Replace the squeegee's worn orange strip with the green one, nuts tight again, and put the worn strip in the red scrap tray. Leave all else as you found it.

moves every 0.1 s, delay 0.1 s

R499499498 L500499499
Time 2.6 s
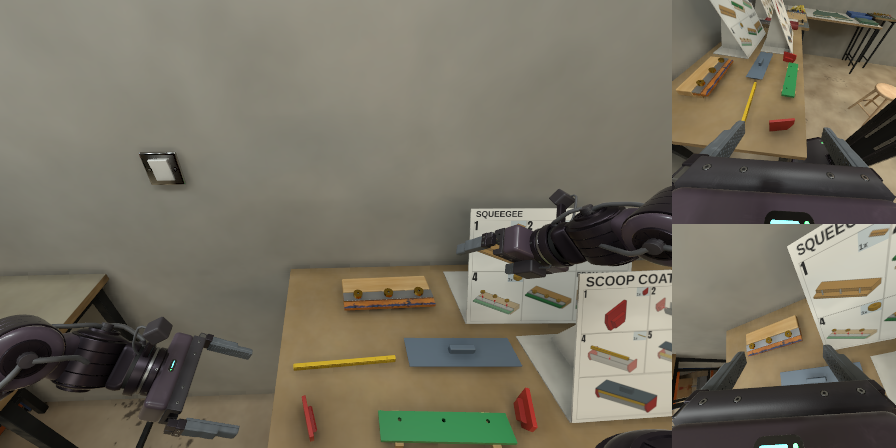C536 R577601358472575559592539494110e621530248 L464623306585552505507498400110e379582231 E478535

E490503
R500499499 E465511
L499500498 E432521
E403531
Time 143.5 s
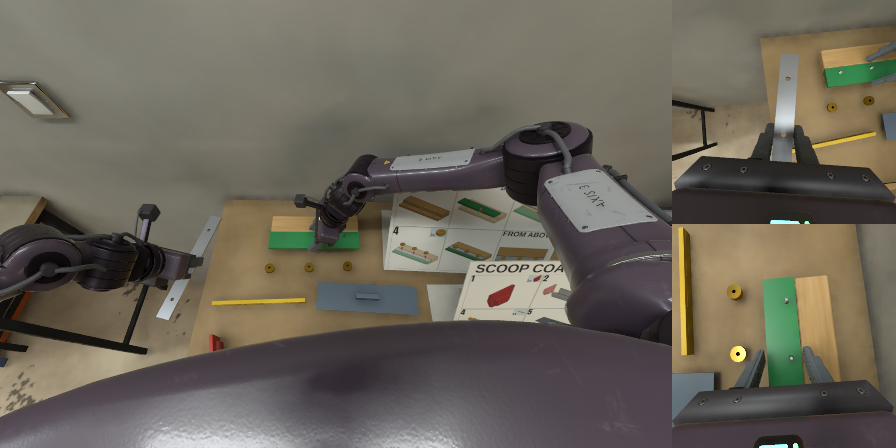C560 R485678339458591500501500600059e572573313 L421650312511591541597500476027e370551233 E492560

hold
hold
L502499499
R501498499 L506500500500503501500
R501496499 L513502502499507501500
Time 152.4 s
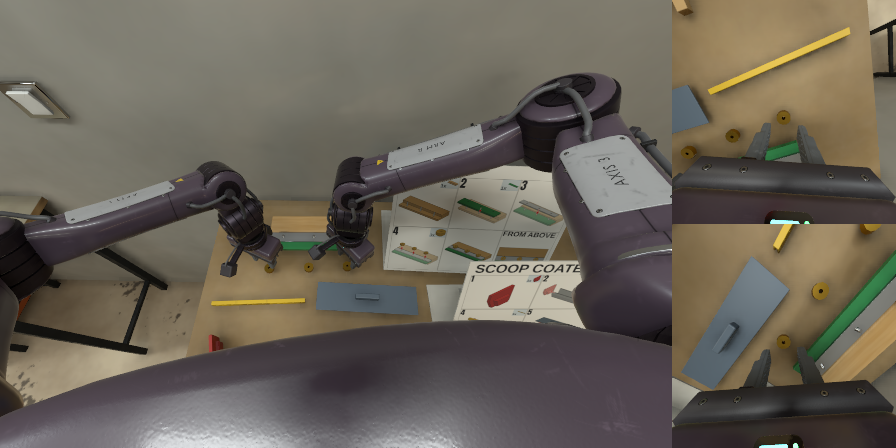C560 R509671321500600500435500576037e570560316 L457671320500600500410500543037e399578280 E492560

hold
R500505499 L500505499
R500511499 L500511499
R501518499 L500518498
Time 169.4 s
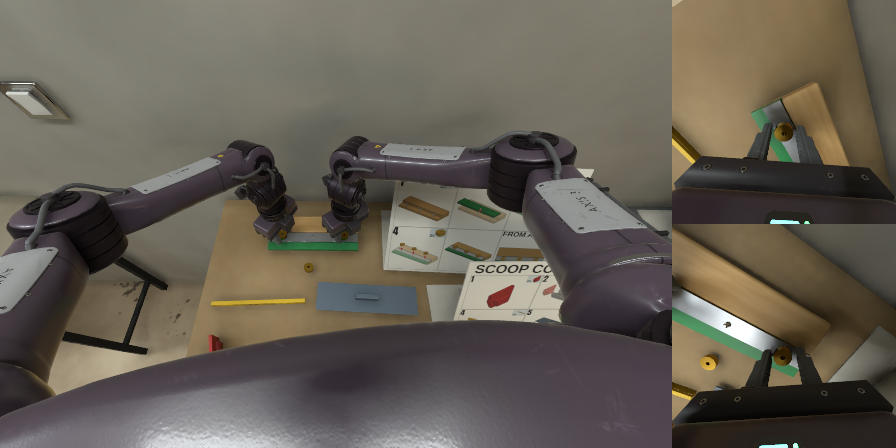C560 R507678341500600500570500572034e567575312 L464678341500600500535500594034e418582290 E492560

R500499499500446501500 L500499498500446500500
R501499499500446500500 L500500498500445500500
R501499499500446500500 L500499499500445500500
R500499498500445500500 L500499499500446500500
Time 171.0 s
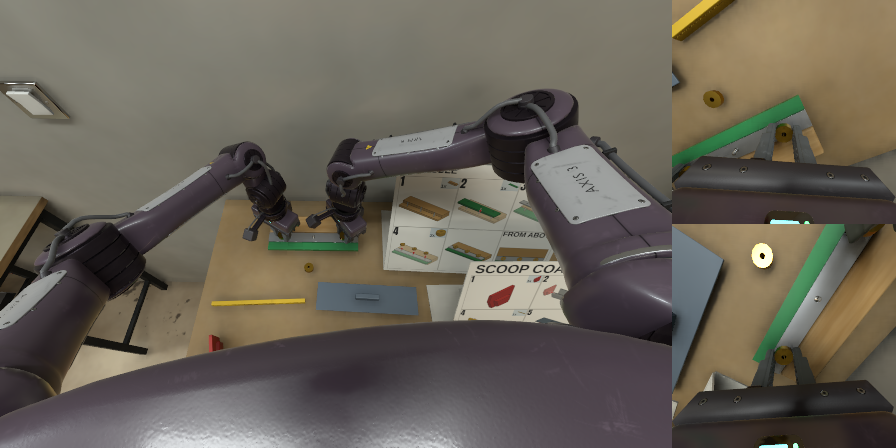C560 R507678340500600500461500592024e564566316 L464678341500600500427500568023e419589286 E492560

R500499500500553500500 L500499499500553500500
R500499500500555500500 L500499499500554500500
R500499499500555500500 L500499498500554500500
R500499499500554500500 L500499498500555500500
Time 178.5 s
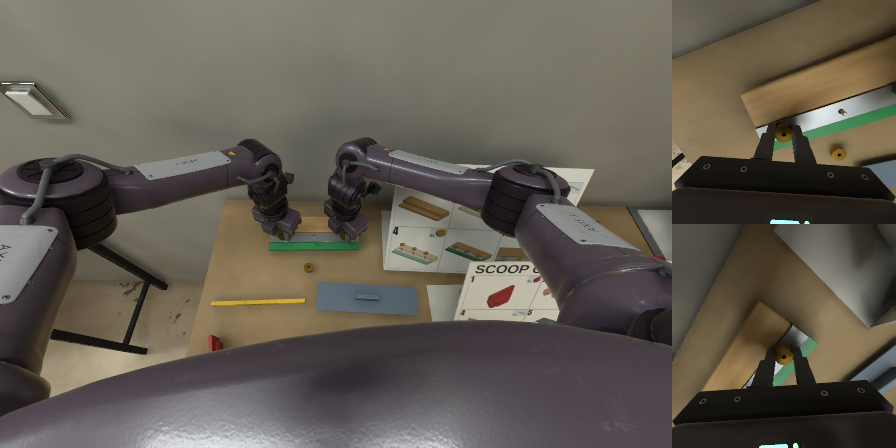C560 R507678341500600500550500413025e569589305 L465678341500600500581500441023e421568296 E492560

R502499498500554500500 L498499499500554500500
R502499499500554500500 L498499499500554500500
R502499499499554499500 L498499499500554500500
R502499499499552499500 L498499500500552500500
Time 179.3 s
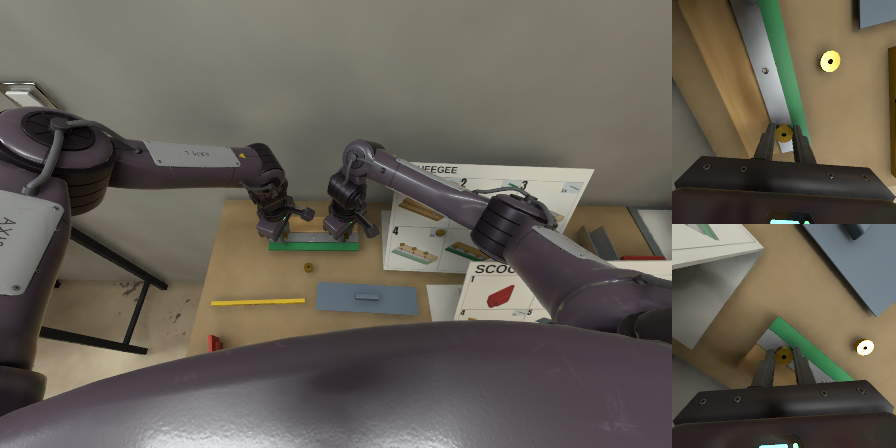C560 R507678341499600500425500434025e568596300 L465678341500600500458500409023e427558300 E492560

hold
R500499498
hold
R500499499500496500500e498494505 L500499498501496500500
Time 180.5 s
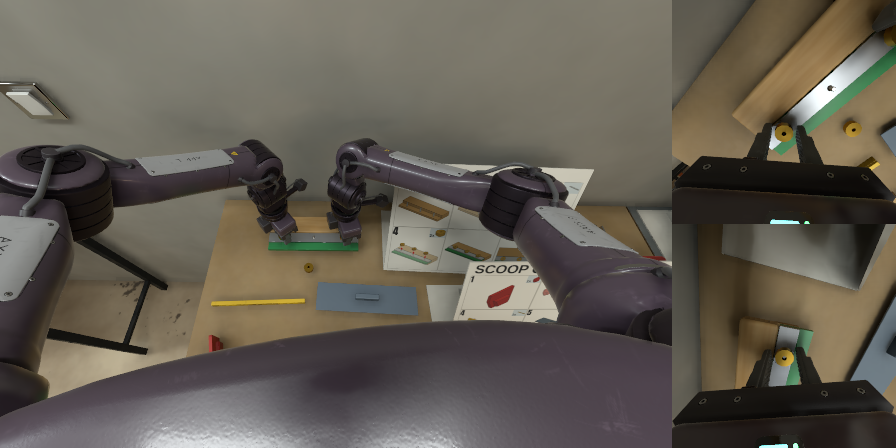C560 R507679340500600500546500411034e569587306 L464679341500600499579500438034e421569296 E492560

R500499499500445500500 L500499499501446500500
R500499499500445500500 L500499499501445500500
R500499499500446500500e495485509 L500499498500445500500
R500498499500446500500 L500499499500446500500
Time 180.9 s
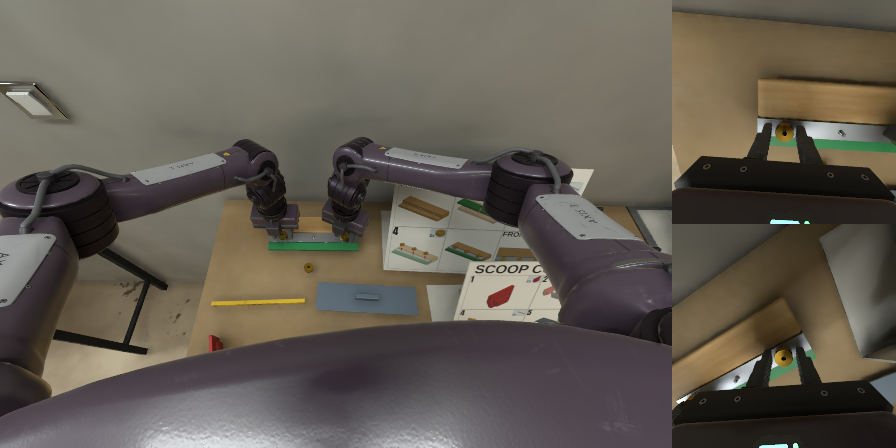C560 R507678340500600500597500475034e568581310 L464678341500600500598500517034e418576293 E492560

R500498499500446500500 L500499499500446500500e503510497
R500499498500446500500 L500499499500446500500
R500499499500445500500 L500500499500446500500
R500499499500445500500 L500500498500445500500
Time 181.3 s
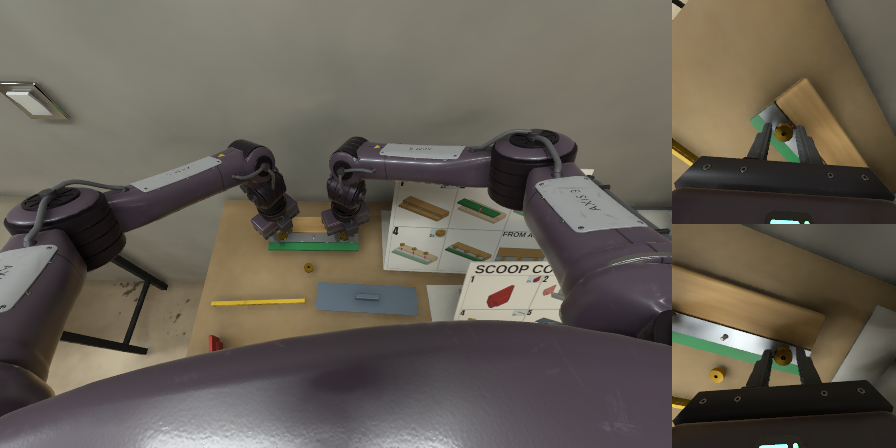C560 R507678340500600500583500556034e567575313 L464678341500600500554500584034e418581290 E492560

R500499499500446500500 L500499498500445500500
R501499499500446500500 L500499498500446500500
R501499499500446500500 L500499499500446500500
R500499499500446500500 L500499499500446500500
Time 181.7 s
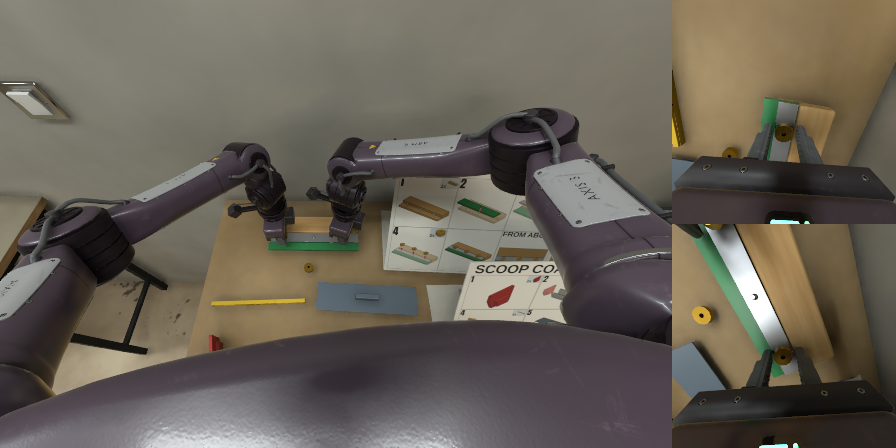C560 R507678340500600500514500599034e564568315 L464678341500600500473500596034e418587287 E492560

R500499499500446500500 L501499499500446500500
R500499499500448500479 L500499498500448500479
R500499498499460500500 L500499499500460500500
R500499498499474500500 L501499499500475500500
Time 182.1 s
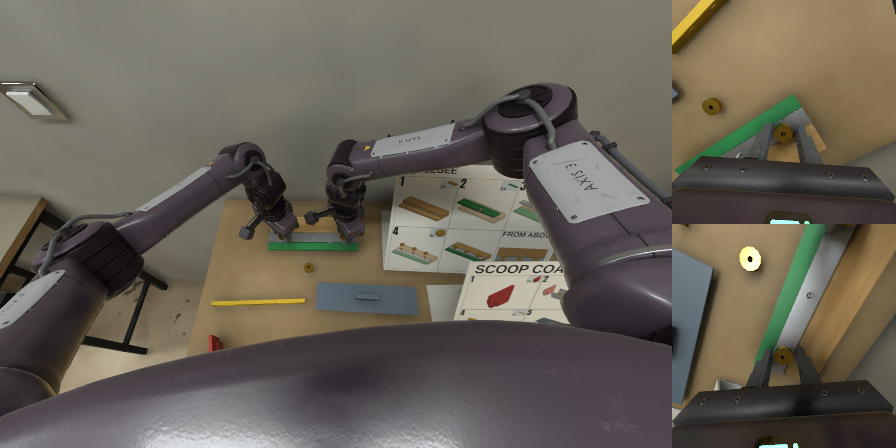C560 R507678340500600500444500583034e561562317 L464678341500600500415500552031e420591284 E492560

R500499499500487500500 L501499499500488500500
R501499499 L500500498500496500500
hold
hold
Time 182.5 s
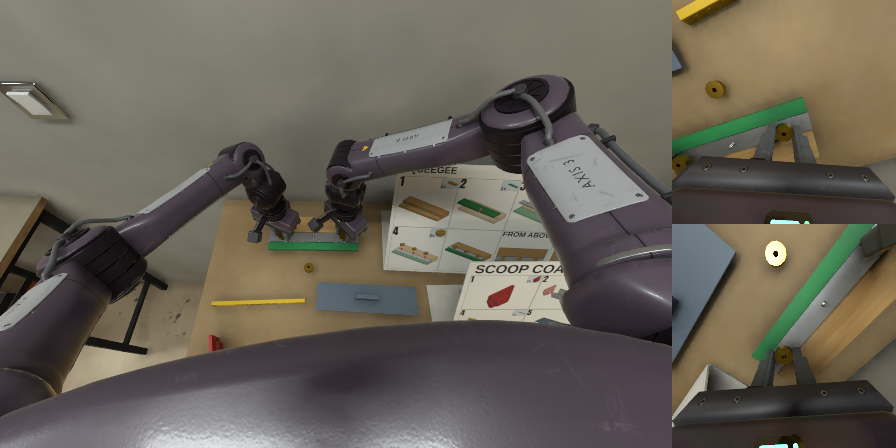C560 R507678340500600500434500576025e560561317 L464678341500600500409500542023e420592284 E492560

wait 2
R501499499500521500500 L500500498500521500500e501492507
R501499499500542500500 L500500498500542500500
R500499499500550500500 L500500498500550500500
R500499499500553500500 L501500498500553500500
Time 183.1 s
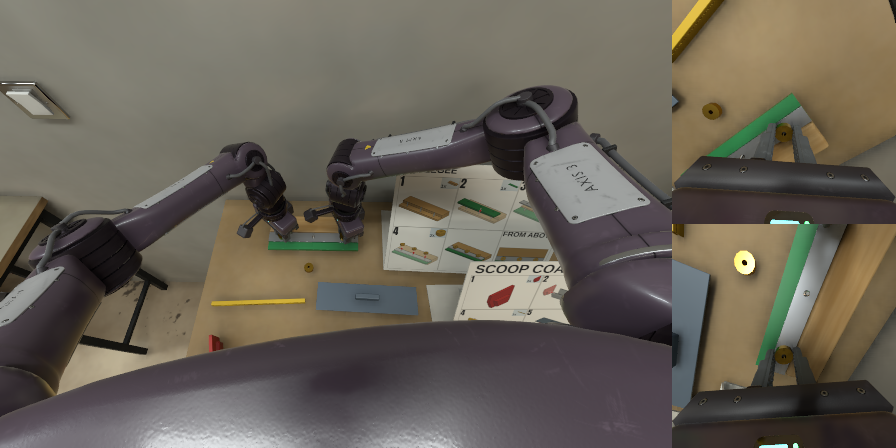C560 R507678340500600500480500598025e563566316 L464678341500600500442500581023e419588286 E492560

R500499499500554500500 L501500498500554500500
R500499500500554500500 L501500498500555500500
R500499500500554500500 L501500498500555500500
R500499499500554500500 L500500498500554500500
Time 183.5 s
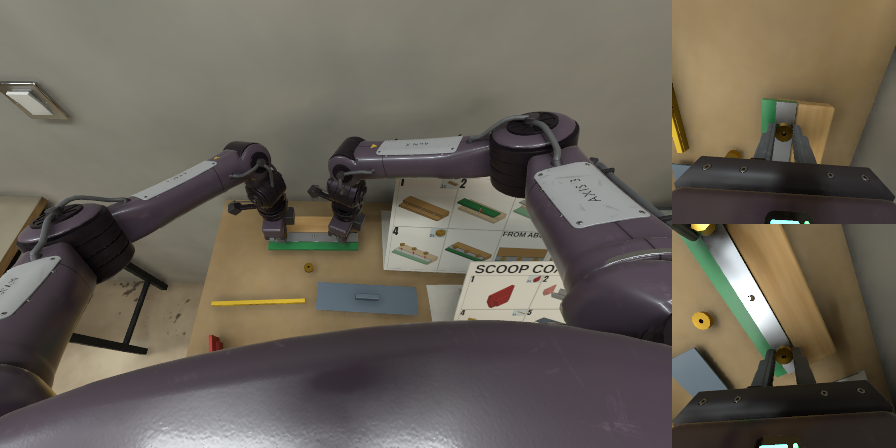C560 R507678341500600500559500581025e566573313 L464678341500600500521500598023e418583289 E492560

R500499499500555500500 L500500498500554500500
R500499499500555500500 L500500498500555500500
R500499499500554500500 L500500497500555500500
R501499499500554500500 L500500497500555500500
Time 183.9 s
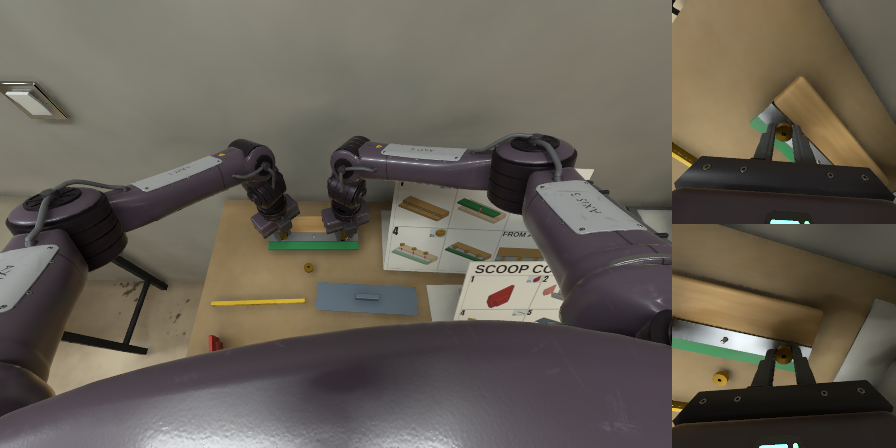C560 R507678340500600500599500510025e568579310 L464678341500600500587500550023e419578292 E492560

R501499498500554500500 L500500498500554500500e505485508
R501499498500555500500 L499500498500554500500
R501499499500555499500 L499500498500555500500
R502499499500554499500 L499500498500555500500
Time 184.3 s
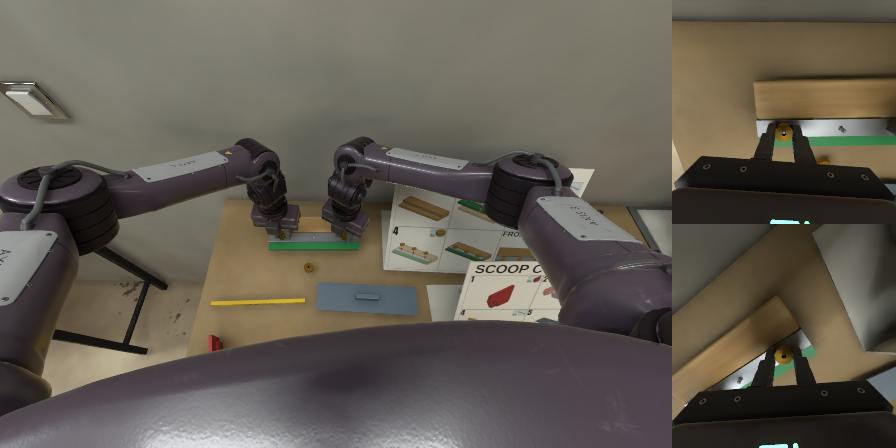C560 R507678341500600500574500433025e569585307 L465678341500600500595500468023e420571295 E492560

R502499499500554500500 L499500498500554500500
R502499499500555500500 L499500499501554500500
R502499499500554499500 L498500499501554500500
R502499499500554499500 L498500499500555500500
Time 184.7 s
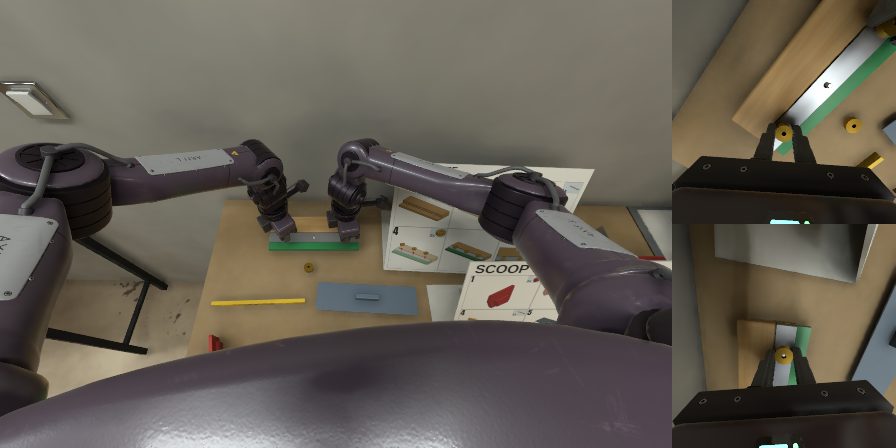C560 R507678341499600500500500400025e569590304 L465678341501600500540500409023e422565298 E492560

R502499498499555499500 L498500499500555501500
R502499498499552500500 L498500499501552501500
R502499498499540500500 L498500499501540501500
R501499498499526499500 L498500500500525501500
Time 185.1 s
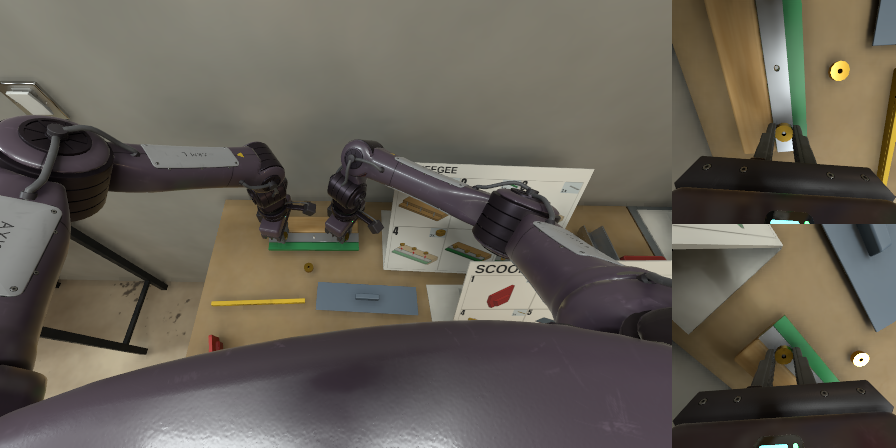C560 R507678341499600500432500427025e568595301 L465678341500600500467500405023e425559300 E492560

R501499498500512499500 L498500500500512501500
R501499498500503500500
hold
hold
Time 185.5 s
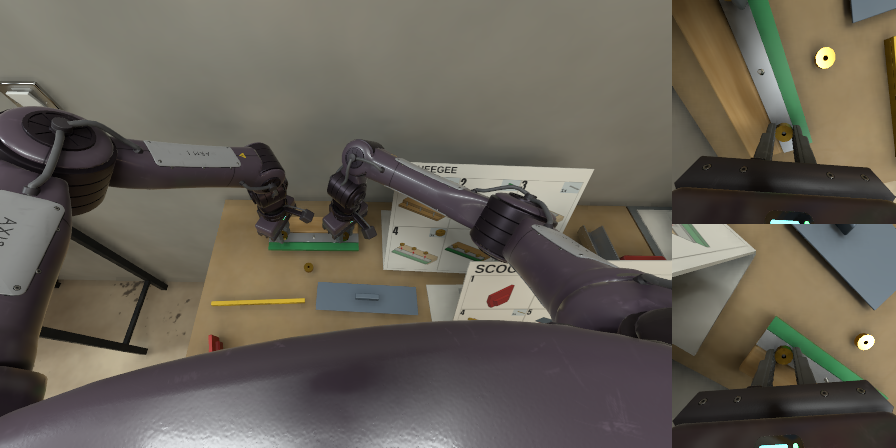C560 R507678341500600500424500435025e568596300 L465678341500600500457500410023e426558300 E492560

R500499499500500500500 L500499499500500500500
hold
hold
hold
R500499499500500500500 L500499499500500500500
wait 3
R500499499500500500510 L500499499500500500511
R500499499500500500509
hold
hold
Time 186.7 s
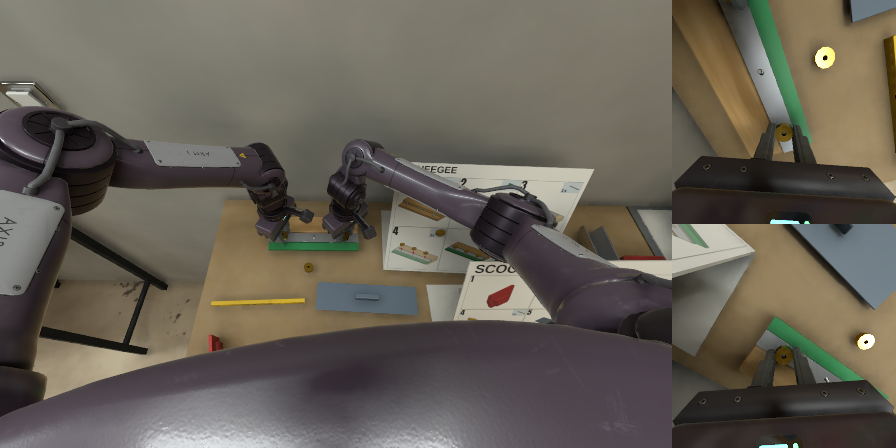C560 R507678341500600500423500436025e568596300 L465678341500600499457500410023e426558300 E492560

hold
hold
R500499498500494500500 L500499498500494500500
R501499498500473500500 L499499499501474501500
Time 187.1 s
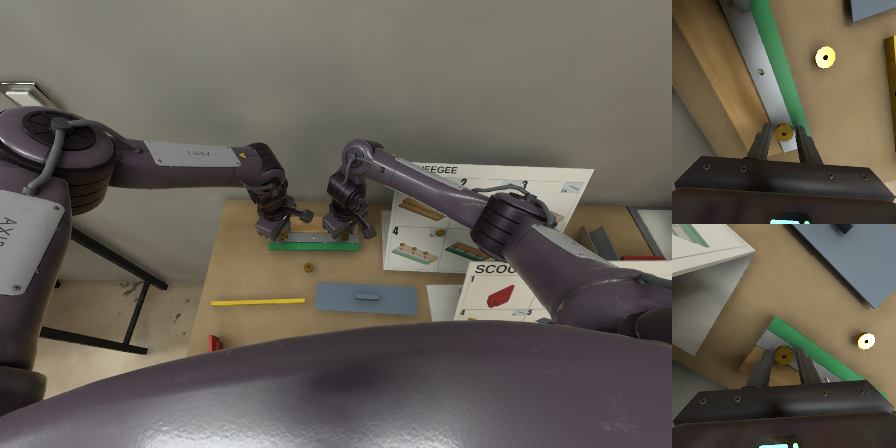C560 R507678340500600500424500435034e568595300 L465678341500600499458500409034e426559300 E492560

R501499499500454500500 L498500499500455501500
R500499499500447500500 L498500499500447500500
R500499499500446500500 L498500499500445500500
R500499499500445500500 L499499499500445500500
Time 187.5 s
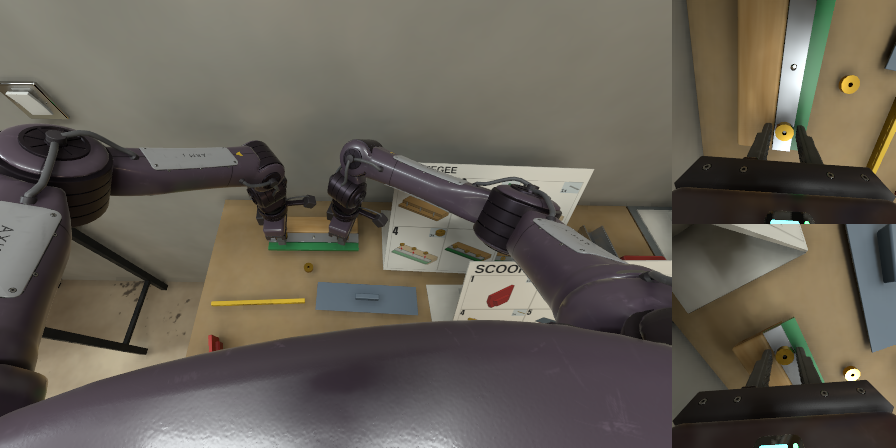C560 R507678340500600500482500402034e569591303 L464678341500600500524500403034e422565298 E492560

R500499499500445500500 L500499499500446500500
R500499499500446500500 L500499498500446500500
R500499499500446500479 L500499498500446500479
R500498498500445501500 L500499499501446501500
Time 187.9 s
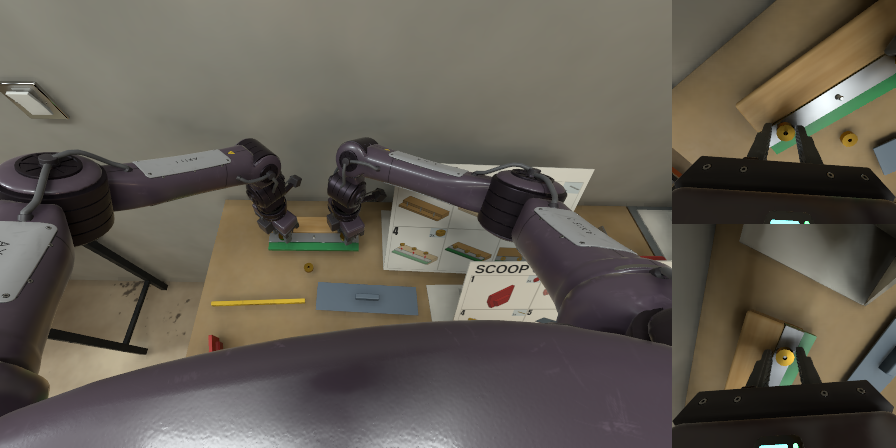C560 R507678341500600499561499421034e568586307 L464678341500600499588499453034e419572295 E492560

R500498498500451501500 L500499499500451501500
R501499499501471500500 L500499499500471500500
L500499498500491500500
hold
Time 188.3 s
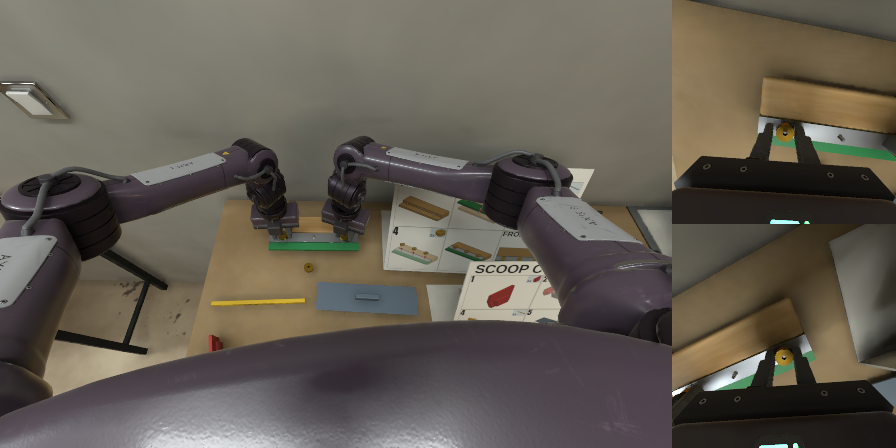C560 R507678340500600500595500467023e569583308 L464678341500600500600500508025e419575293 E492560

hold
hold
R501500499500506500500 L500499499500505500500
R501500499500526500500 L500499499500524500500
R501500499500545500500 L500499499500544500500
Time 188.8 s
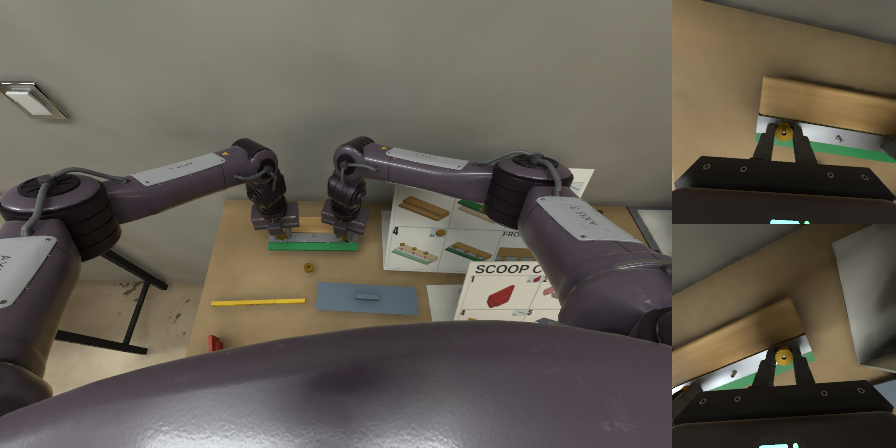C560 R507678340500600500591500459023e569585308 L465678341500600500600500501025e419574294 E492560

R501500499500553500500 L500499499500553500500
R501500499500555500500 L499499499501554500500
R501500499500555500500e496508496 L499499499501555500500
R500500499500554500500 L499499499500555500500e510483508
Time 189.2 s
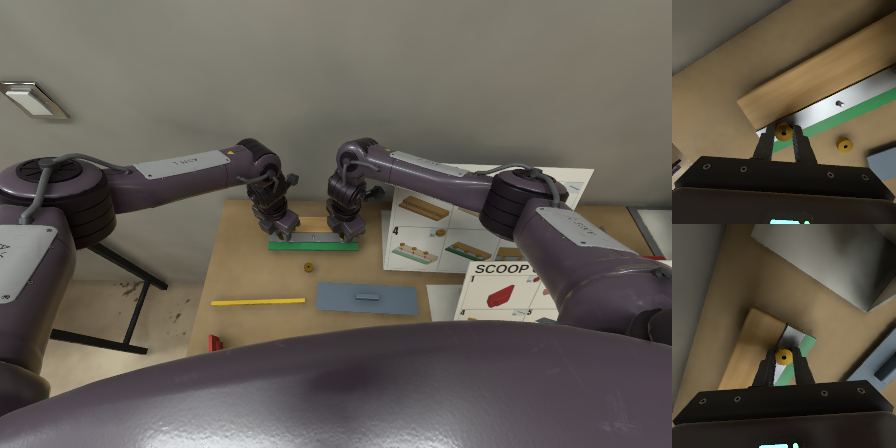C560 R507678340500600500533500406023e569589305 L464678341500600500570500429025e420568296 E492560

R500500499500554500500 L499499499500554501500
R500500499500555500500 L499499499500554501500
R501500500500555500500 L499499499500554500500
R501500500500553500500e496504499 L499499499500552500500
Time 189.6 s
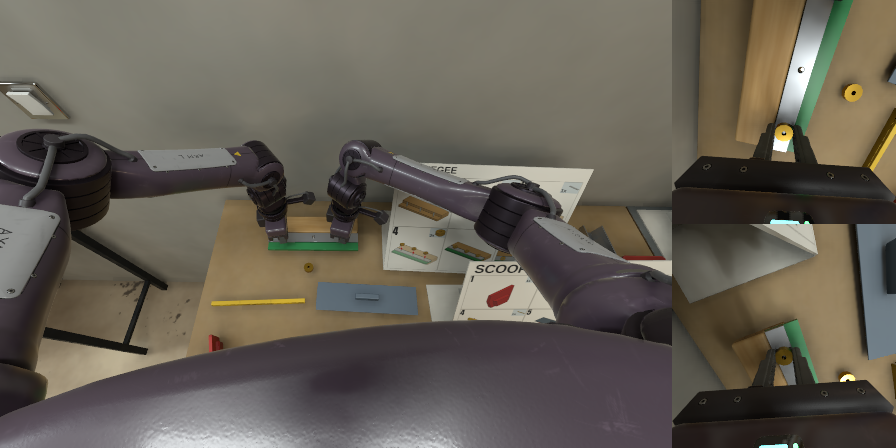C560 R507678341500600500452500412023e568594301 L464678341500600500494500400025e424561299 E492560

R501500500500550500500 L499499499500540501500
R501500500500543500500 L499499499501526501500
R501500500500525500500 L500499498500514500500
R501500500500509500500
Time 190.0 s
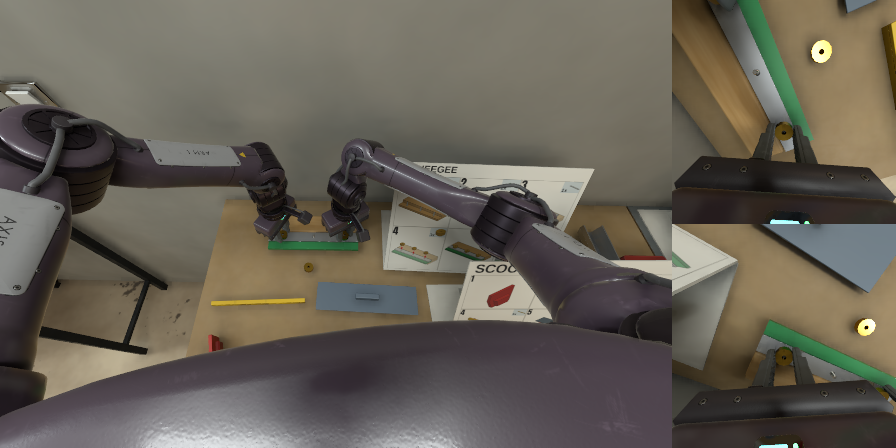C560 R507678340500600500408500461023e568596300 L464678342500600501445500416025e427557300 E492560

hold
hold
R500499499500500500500
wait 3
R501499499500500500515 L500499497500500500513
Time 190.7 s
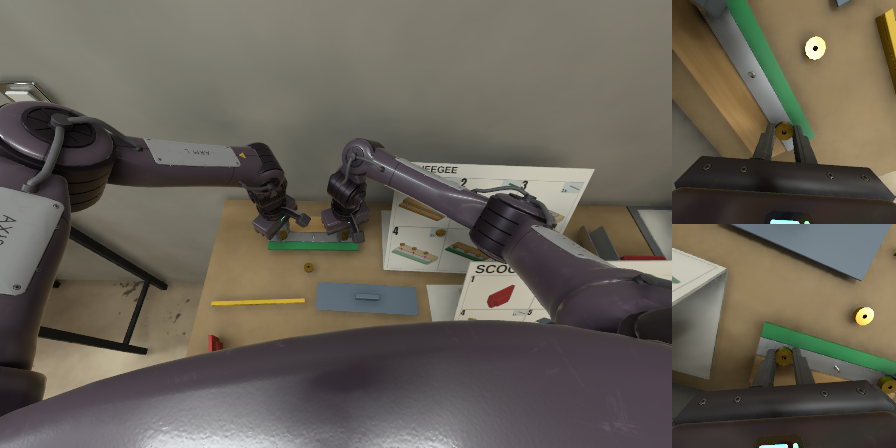C560 R507678340500600499407500463023e568596300 L464678341500600500444500417025e427557300 E492560

hold
hold
hold
hold
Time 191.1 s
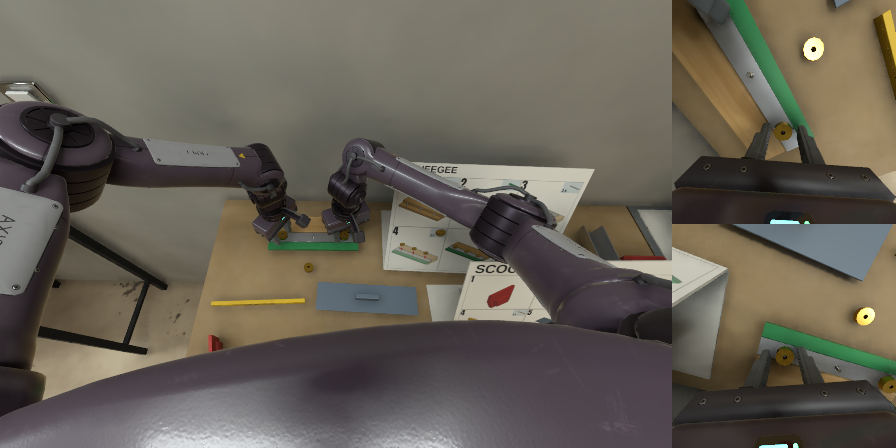C560 R507678340500600499407500463038e568596300 L464678341500600500444500417038e426557300 E492560

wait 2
R499498499 L501498499
R500495499501501500500e499495504 L501496499
R500489499e502490508 L500491499
R500484498500498500500e502486510 L499486499500499500475
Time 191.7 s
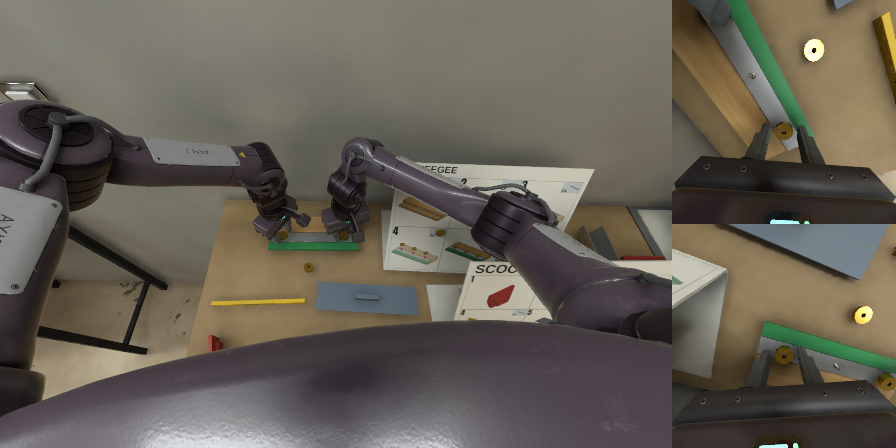C560 R507676341500600500407500464038e569594302 L464676341500600500444500417038e426556300 E492560

R497481496500490500500e501483512 L499482500500497497500
R493482493500481500500e499478515 L498481502500495493500
R489488489500468500500e495471519 L497486505499491488500
R485494487500457500500e490465521 L496492508498487484500
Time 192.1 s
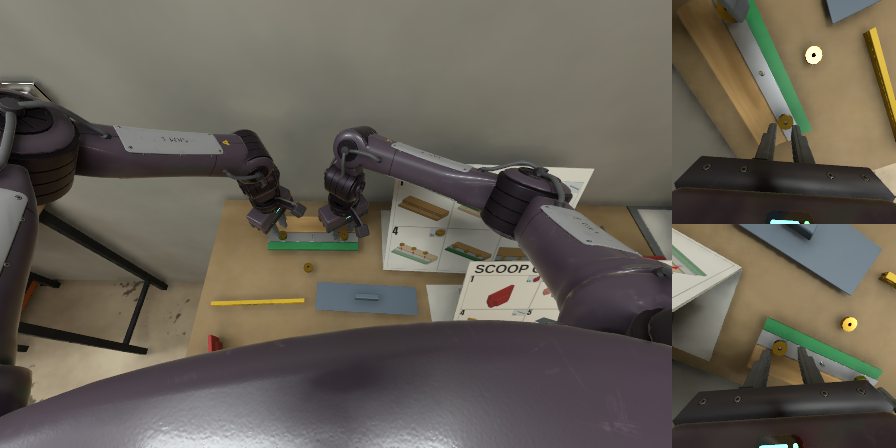C560 R504669338500600500421500438038e569584308 L464669343510599500451505413013e418552298 E492560

R484498486500451500500e485469517 L494496510496484481500
R484501485500448500500e483482510 L494498511495482479500
R483502483500447500500e483490506 L495499512494482478500
R484501483500447500500e482492505 L495499512493484478500
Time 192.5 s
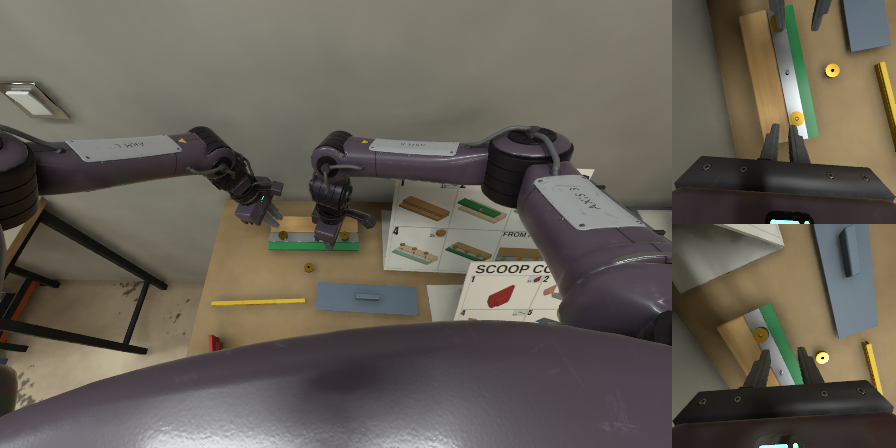C560 R497670332500600500488500401038e564574313 L462668348540592499478509403013e407559292 E492560

R484500484500447500500e482492504 L495498511493486480500
R483501484500446500500e480491504 L496498509493488483500
R484502484500446500500e479491503 L498498505494492489500
R484502484500447500500 L499498502497495493500
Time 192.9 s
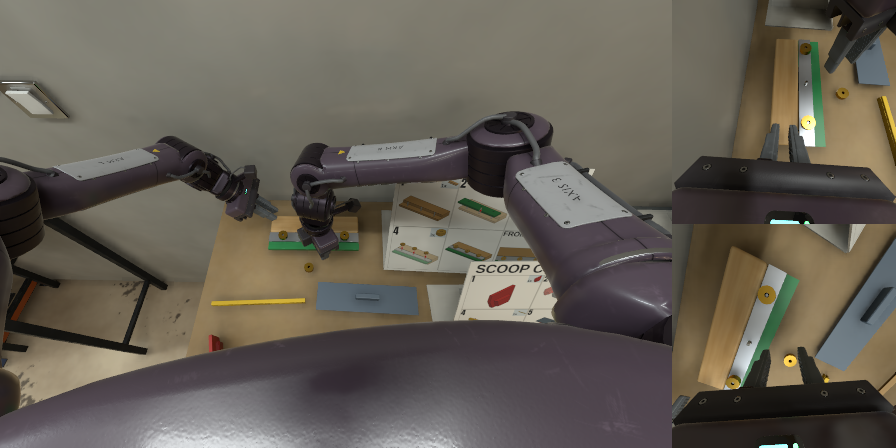C560 R490670325500600500565500424038e556570315 L460668353562579499497501400013e405567289 E492560

R486501486500452500500 L501498501
R488501487500459501500 L501500499499499499500
R492500491500470501500
R496500494500482500500
